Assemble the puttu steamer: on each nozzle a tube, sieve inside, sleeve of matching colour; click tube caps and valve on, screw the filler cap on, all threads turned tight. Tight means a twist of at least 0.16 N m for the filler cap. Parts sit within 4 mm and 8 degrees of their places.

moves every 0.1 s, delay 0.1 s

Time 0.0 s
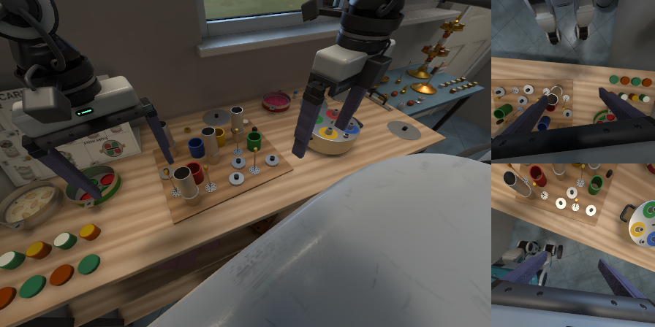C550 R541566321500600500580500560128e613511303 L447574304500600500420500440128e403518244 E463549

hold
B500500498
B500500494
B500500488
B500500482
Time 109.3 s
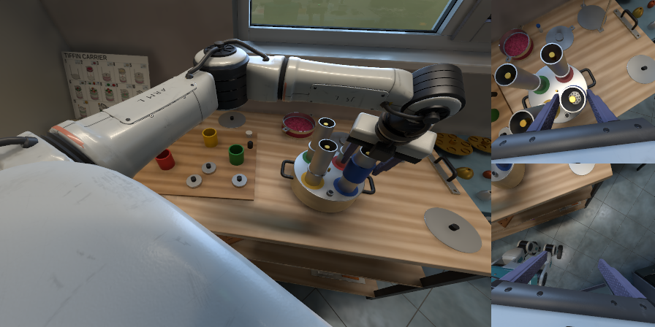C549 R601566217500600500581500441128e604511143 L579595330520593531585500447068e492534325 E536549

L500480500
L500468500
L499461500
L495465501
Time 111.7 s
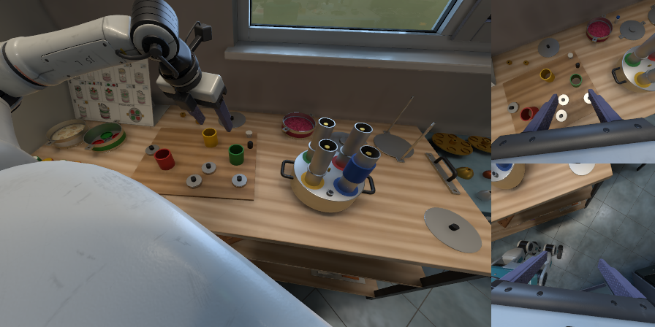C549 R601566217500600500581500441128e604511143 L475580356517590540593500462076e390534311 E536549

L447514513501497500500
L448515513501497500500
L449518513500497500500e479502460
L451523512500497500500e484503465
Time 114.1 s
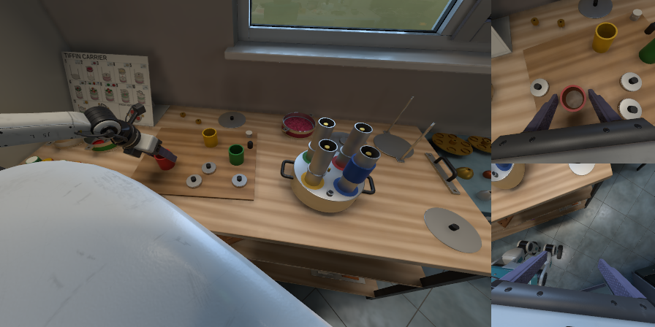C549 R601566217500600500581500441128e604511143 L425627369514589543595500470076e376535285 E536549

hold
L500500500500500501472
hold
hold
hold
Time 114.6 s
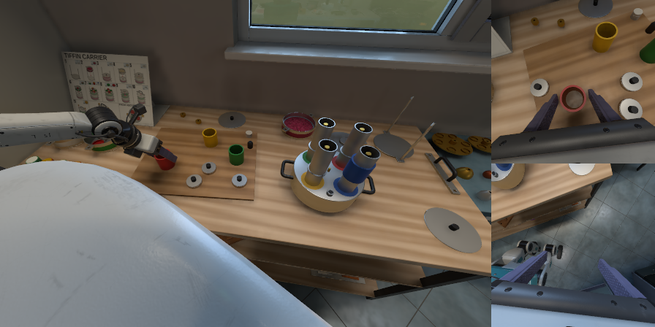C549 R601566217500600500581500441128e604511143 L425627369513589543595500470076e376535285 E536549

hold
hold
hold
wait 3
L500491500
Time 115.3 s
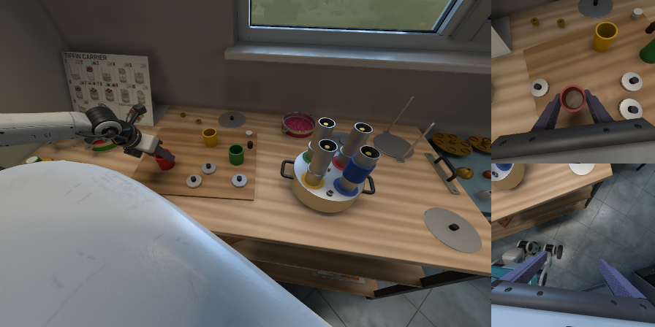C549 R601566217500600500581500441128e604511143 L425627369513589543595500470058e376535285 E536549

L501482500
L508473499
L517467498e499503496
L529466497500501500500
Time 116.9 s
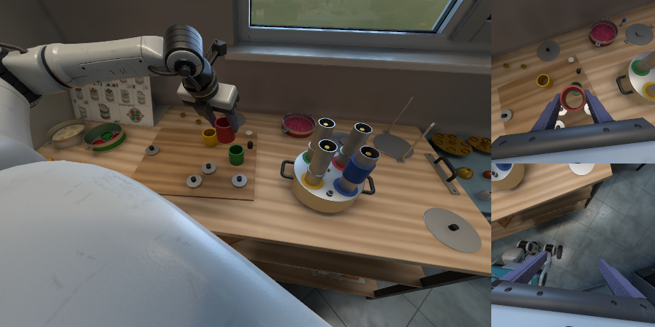C549 R601566217500600500581500441128e604511143 L489586363516589542593500464058e402533322 E536549

L551483496
L551483495501502499500
L551483495
L551483496500502499500e549488512
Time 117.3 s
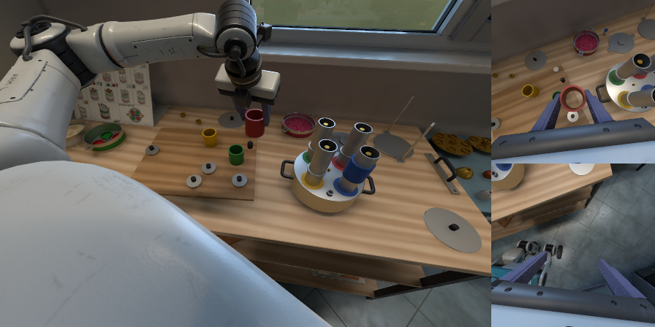C549 R601566217500600500581500441128e604511143 L515578360517589542592500462058e429528335 E536549

L551484496e550487508
L551484495501502500500e550487504
L551484495e551487500
L551484495500502499500
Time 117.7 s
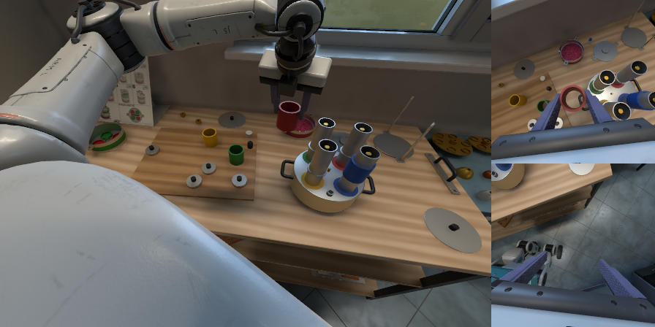C549 R601566217500600500581500441128e604511143 L537571358517589541591501460058e452522337 E536549

L551485496500502499500
L547486496
L541488496501501499500
L529492498
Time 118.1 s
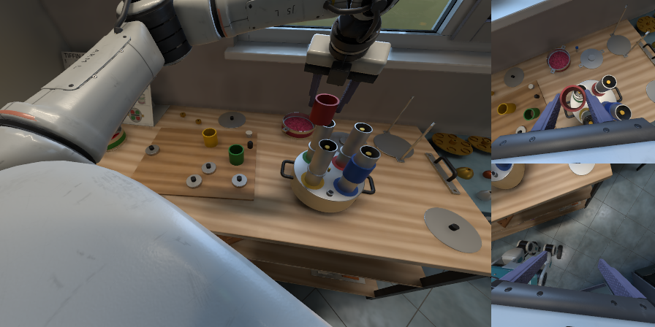C549 R601566217500600500581500441128e604511143 L558565356518589541591501458058e472518333 E536549

L518495499
L508498500500501499500
hold
hold
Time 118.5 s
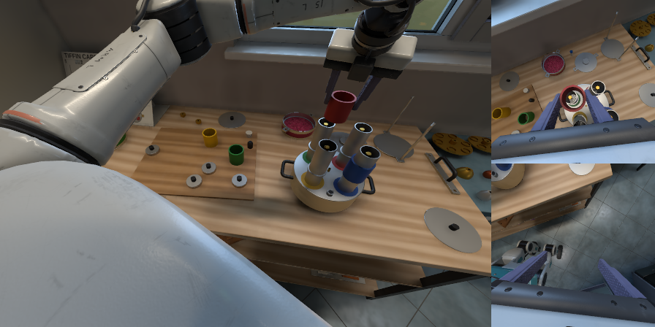C549 R601566217500600500581500441128e604511143 L563564356520589541590500457058e476518332 E536549

hold
L500500500
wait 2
L507499499
L516499498
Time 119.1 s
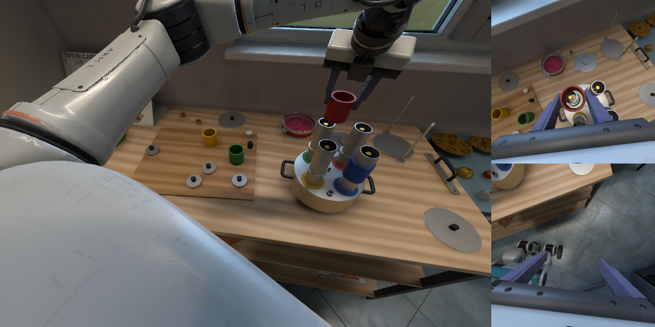C549 R601566217500600500581500441128e604511143 L563564356520589541590500457058e476518332 E536549

L530500497
L540501497
L539505496
L532509497
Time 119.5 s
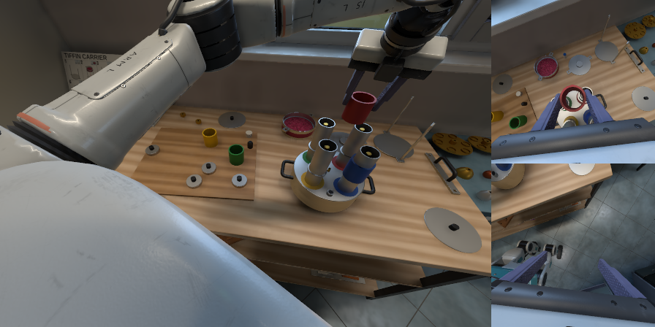C549 R601566217500600500581500441128e604511143 L579565354519590540590500457058e492518323 E536549

L521512499
L511514500
L504513500
L501512500
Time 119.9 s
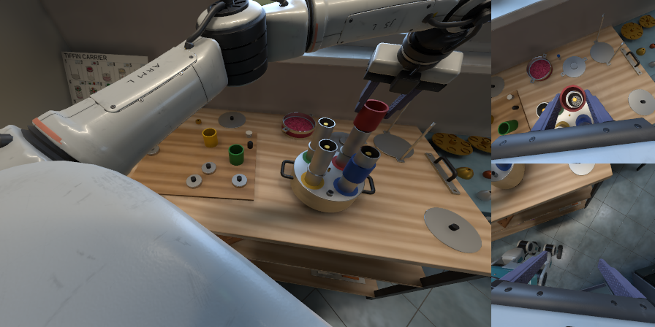C549 R601566217500600500581500441128e604511143 L585570354520589541590500457058e498520320 E536549

L500512500
L499514500
L499523500
L500533501
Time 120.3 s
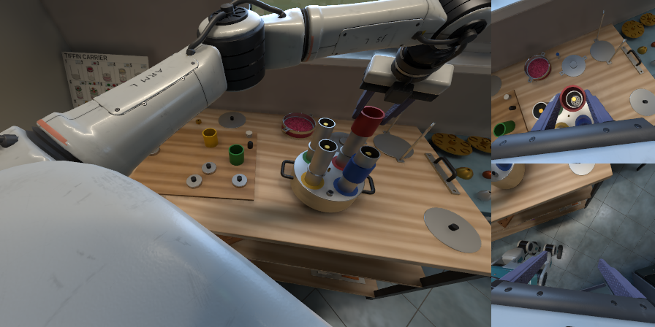C549 R601566217500600500580500441128e604511143 L585576354520589541590499457058e497524321 E536549

L500538501
L500538501
L500536501
L500533501
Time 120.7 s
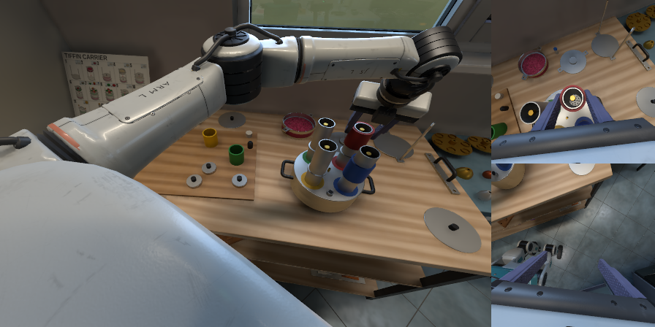C549 R601566217500600500581500441128e604511143 L585588354520589541590500457058e497529322 E536549

L500526500
L500518500
hold
L499510501
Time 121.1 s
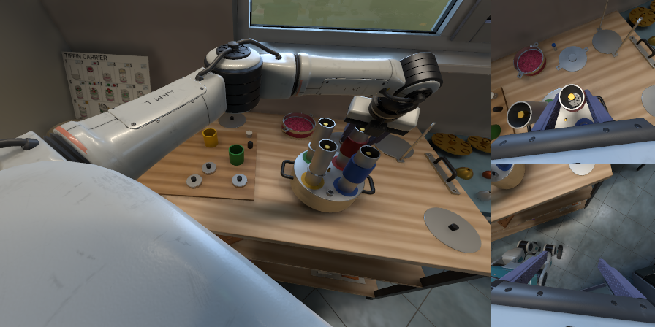C549 R601566217500600500580500441128e604511144 L585595354520589541590500457058e497533323 E536549

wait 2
L500506501500500501510
L500502501
L499501500
hold
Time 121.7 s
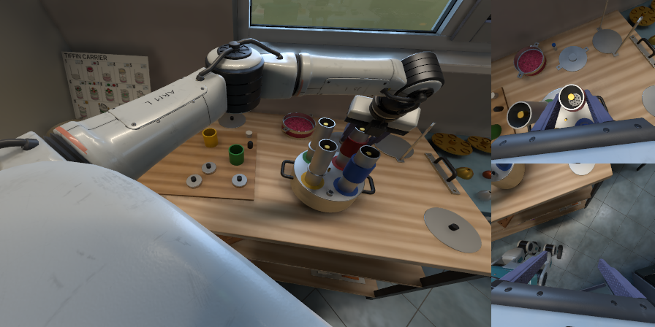C549 R601566217500600500581500441128e604511143 L585594354519589541590500457059e497533322 E536549

hold
L500498500
L501491501
L501481501
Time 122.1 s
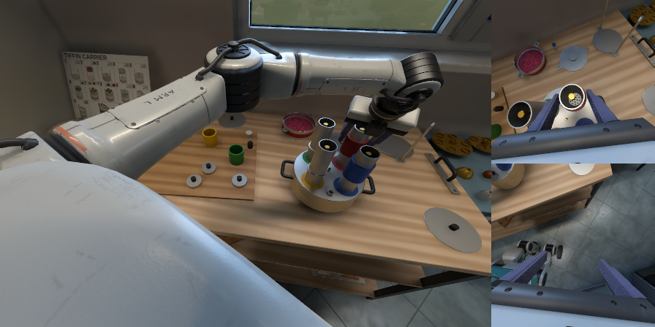C549 R601566217500600500581500441128e604511143 L585594354519589541590501457068e497532322 E536549

L500467499
L499458499
L496461502
L490471504499500500508
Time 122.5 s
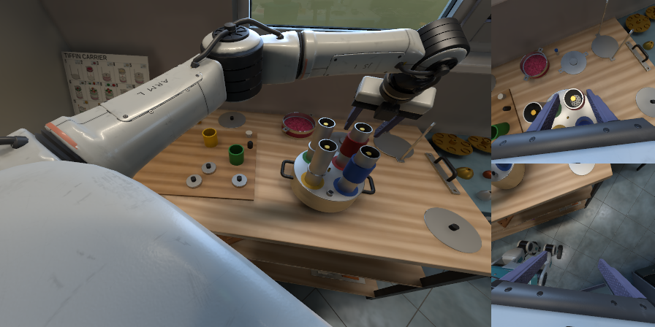C549 R601566217500600500581500441128e604511143 L585579354519589541590500457068e497525321 E536549

L475481510
L460487515
L452494519499499500500
L450499519498499501500
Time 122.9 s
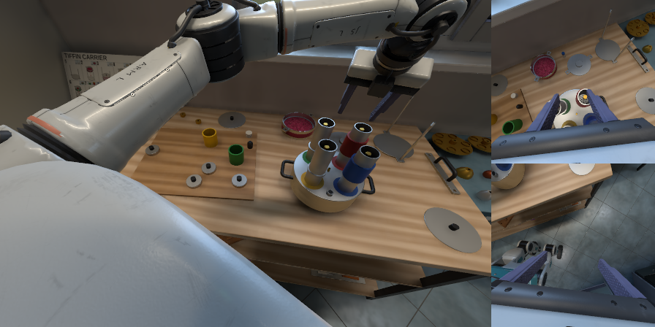C549 R601566217500600500581500441128e604511143 L574572358520589541590500457068e487522327 E536549

L449504519
L449506519499499501500
L449507519499498501500
L450508519498498501500
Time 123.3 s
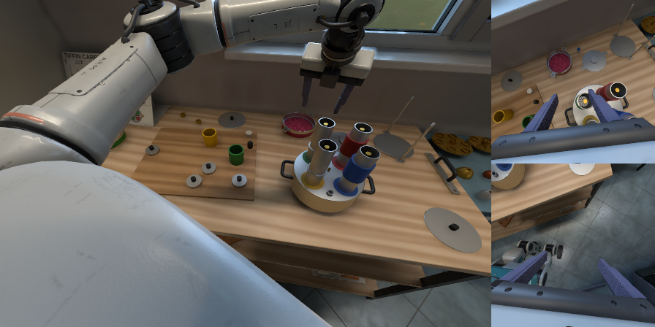C549 R601566217500600500581500441128e604511143 L549573367518590540591500458076e460524337 E536549

L450509519
L450509519499499501500
L450510519499499501500e458505498
L450510519498499501500e459503495
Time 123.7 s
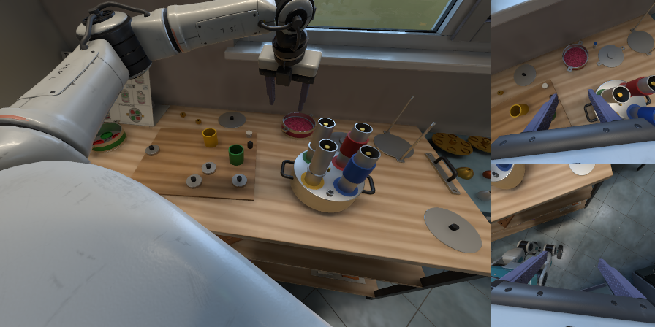C549 R601566217500600500581500441128e604511143 L530576375517591539592500460076e445527338 E536549

L450511519
L450512519499499501500
L450512518499499501500
L450514518499499501500
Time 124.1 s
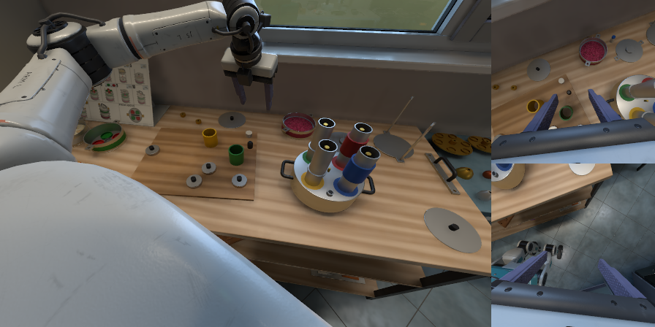C549 R601566217500600500581500441128e604511143 L505581385516592537592500461076e422530333 E536549

L452516518499499501500
L453519518499499501500
L454523518
L456528517499499501500
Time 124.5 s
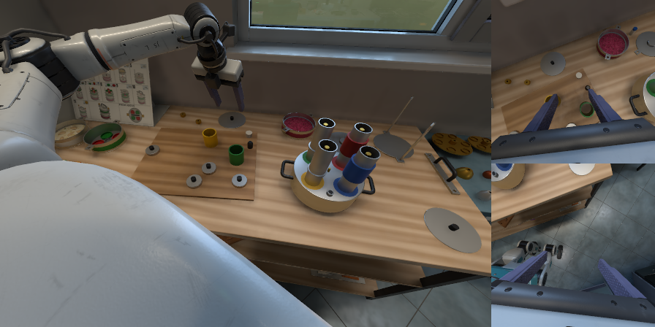C549 R601566217500600500581500441128e604511143 L484589393515592536593500462076e409534327 E536549

L461533515
L467538513500499500500
L476541509500499500500
L486540505
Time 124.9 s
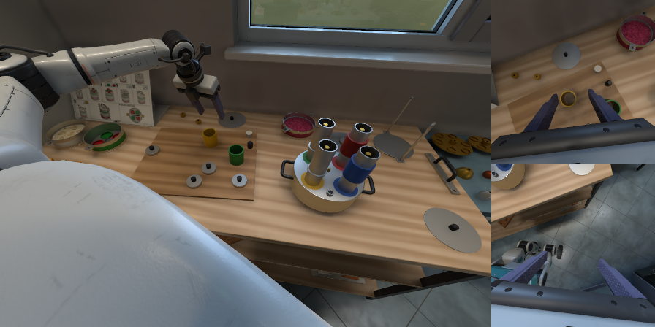C549 R601566217500600500581500441128e604511143 L467605399514593535593500463076e404538324 E536549

L494530502
L498519500
L500508500
hold
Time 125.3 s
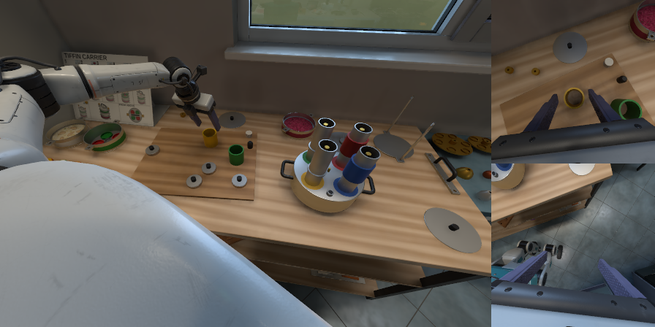C549 R601566217500600500581500441128e604511143 L465617400514593535593500463076e404540324 E536549

hold
hold
L500500500
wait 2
L500507500e502498502
L500515500
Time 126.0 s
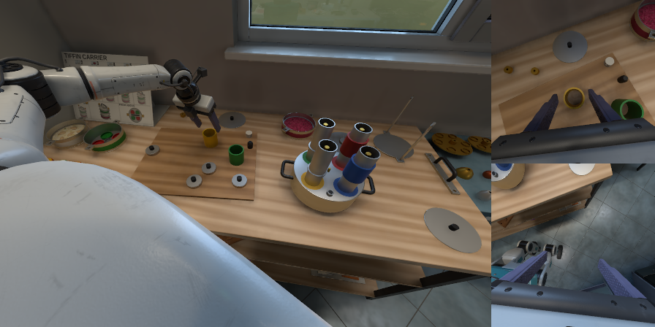C549 R601566217500600500581500441128e604511143 L465616400514593535593500463076e404540324 E536549

L501520500
L500523499
L499518500
L500511500
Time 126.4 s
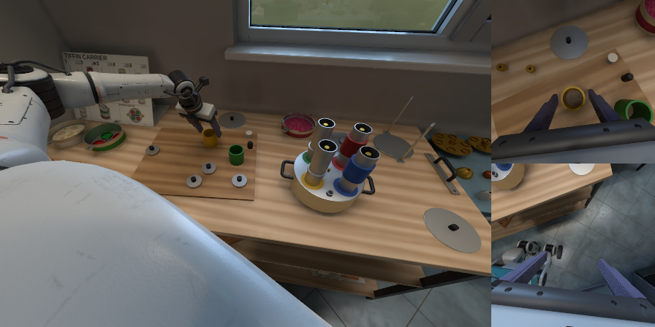C549 R601566217500600500581500441128e604511143 L465626400513593535593500463076e406541325 E536549

L501505500
hold
hold
L499500499500500500472
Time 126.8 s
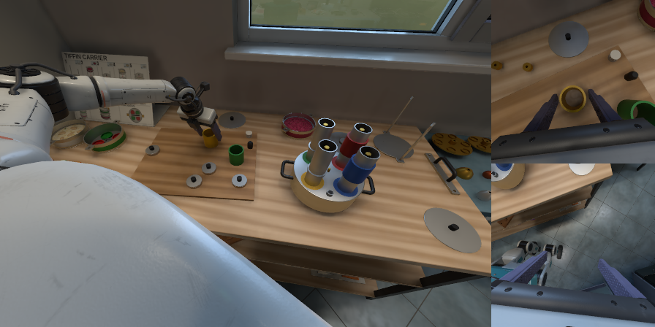C549 R601566217500600500581500441128e604511143 L465628400514593535593500463076e406542325 E536549

hold
L500500500
hold
hold
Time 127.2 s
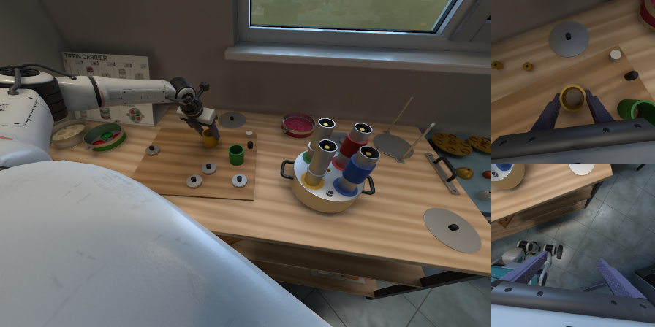C549 R601566217500600500581500441128e604511143 L465628400514593535593500463058e406542325 E536549

hold
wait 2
L500491500
L501482499
L507474495
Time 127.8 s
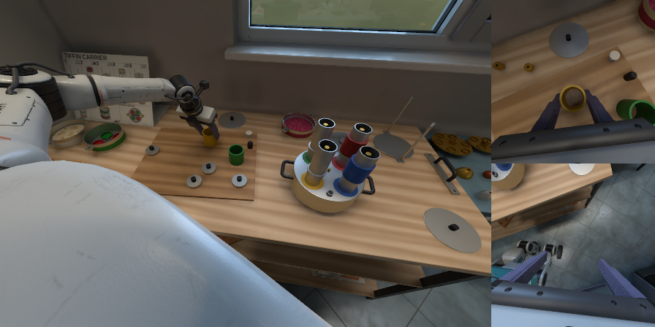C549 R601566217500600500581500441128e604511143 L465625400514593535593500463058e406541325 E536549

L514469491
L523467484
L531467478
L536469475499501500500
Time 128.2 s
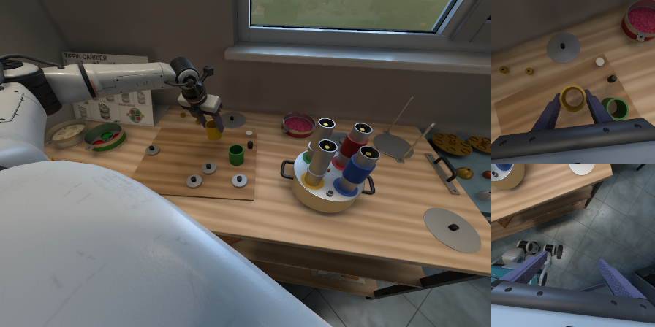C549 R601566217500600500581500441128e604511143 L475610393514593535593500463058e405538325 E536549

L537472474e512492509
L538473474500501500500e516492511
L538474474500501500500e518492510
L538475473e523492512
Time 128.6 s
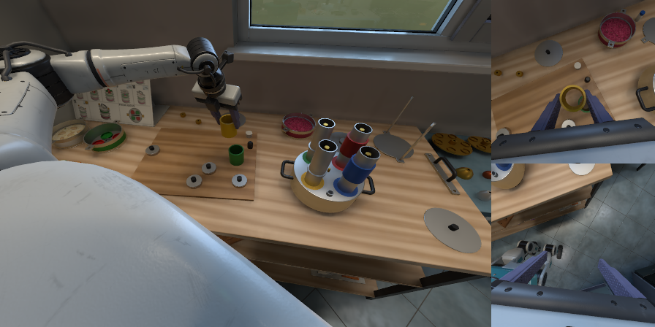C549 R601566217500600500581500441128e604511143 L491598381514593535593500462058e412535329 E536549

L539475473500501500500e524492512
L539476472500502500500e528492512
L539476472e530488511
L539477472
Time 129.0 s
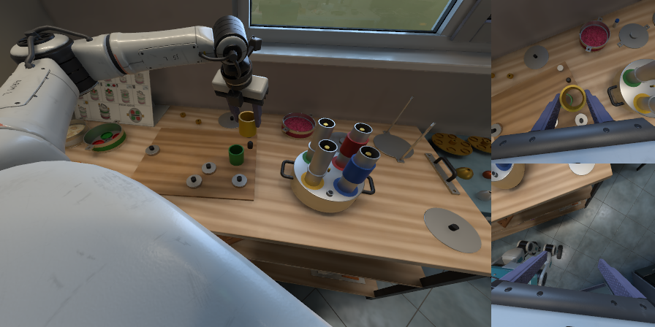C549 R601566217500600500581500441128e604511143 L506588370514593535592500461058e421532333 E536549

L539477473499501500500
L540478473
L539478473500501499500
L536480474
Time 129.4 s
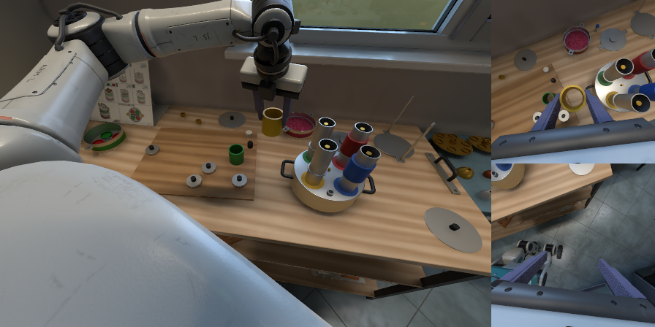C549 R601565217500600500581500441128e604510143 L525576356515593534591500460058e441525337 E536549

L532482477500501500500
L523488484
L514493491
L506497496
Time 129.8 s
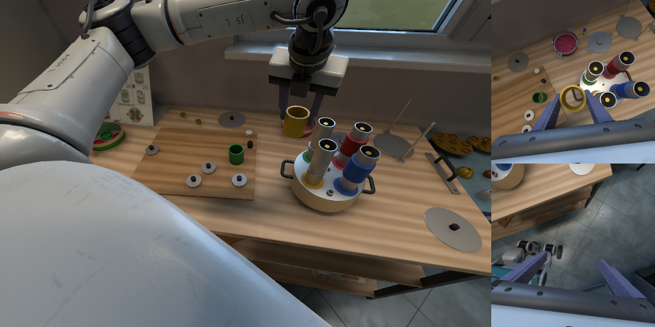C549 R601566217500600500581500441128e603510143 L536571349515593534591501459058e453521337 E536549

hold
L500500500
hold
hold
L506497496
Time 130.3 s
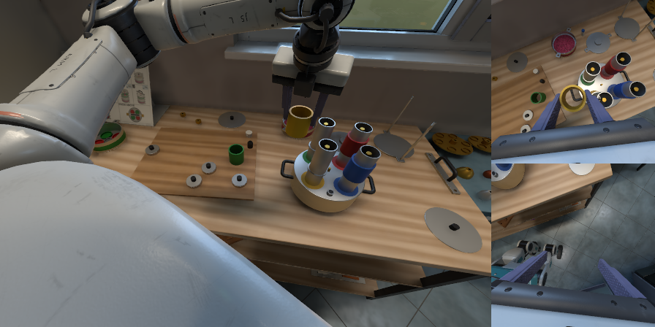C549 R601565217500600500581500441128e604511143 L536570349515593534591500459058e453521337 E536549

L514494490
L524491483
L531489478
L531493477
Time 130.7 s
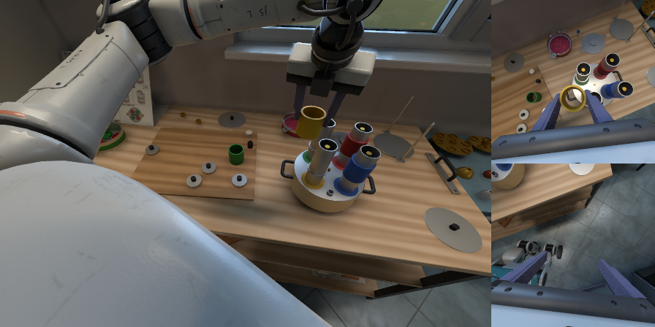C549 R601565217500600500581500441128e604510143 L546567342515593534591500459058e464518335 E536549

L526499481501501499500
L517506489
L508512494e506501499
L503513498
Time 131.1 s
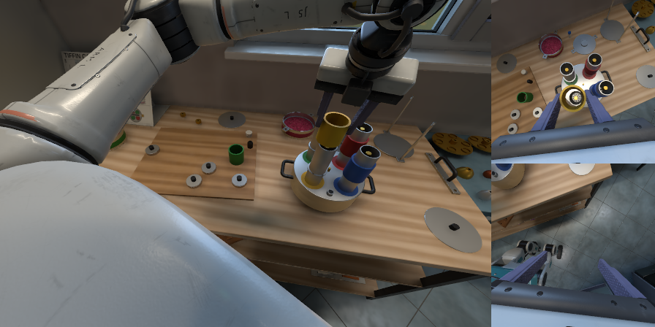C549 R601566217500600500581500441128e604511143 L554569336516593535591500458058e472518333 E536549

L501511499
L500512500499500500500
L500514500
L499523501
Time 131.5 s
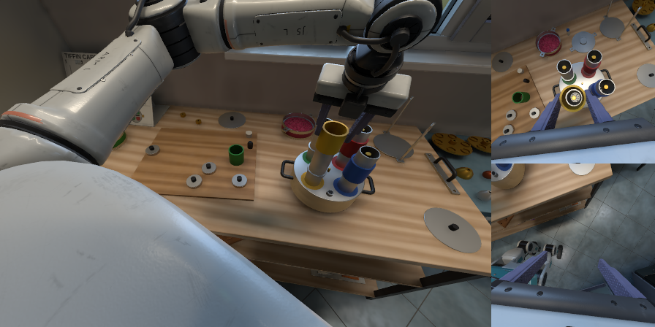C549 R601566217500600500581500441128e604511143 L555574336516593534591499458058e472521334 E536549

L499533501
L499538501
L499538501
L499536501
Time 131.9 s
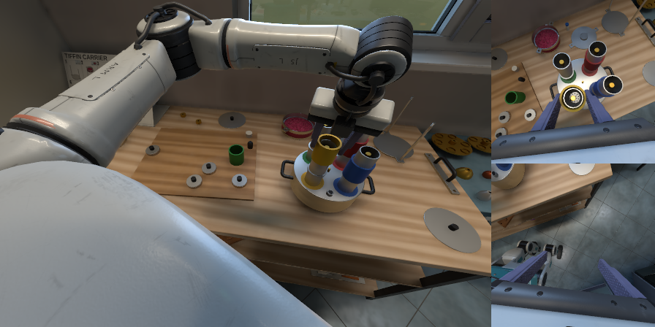C549 R601566217500600500581500441128e604511143 L555587336516593534591500458058e472527335 E536549

L499533501
L499526501
L499518501
L499511501
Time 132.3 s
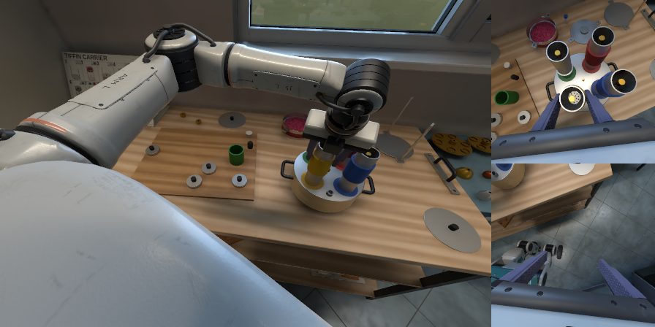C549 R601566217500600500581500441128e604511143 L555595336516593534591499458058e472531335 E536549

hold
hold
L499505501500500501510
L499502501
L499501501
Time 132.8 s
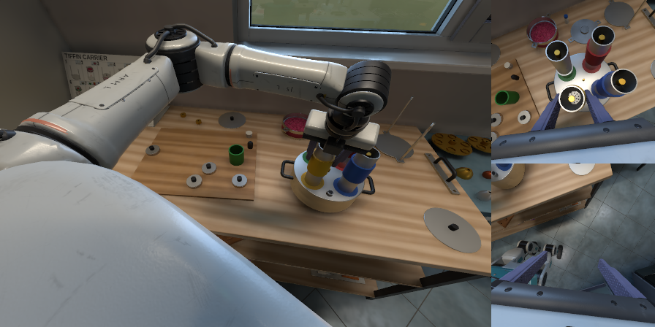C549 R601566217500600500581500441128e604511143 L555595336516593534591500458058e472531335 E536549

hold
hold
L500498500
L500491500
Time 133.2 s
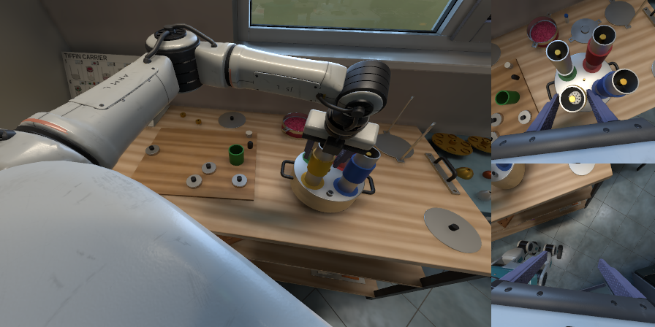C549 R601566217500600500581500441128e604511143 L554595336515593534591500458068e472531335 E536549

L500482500
L500469500
L499460500
L497462501
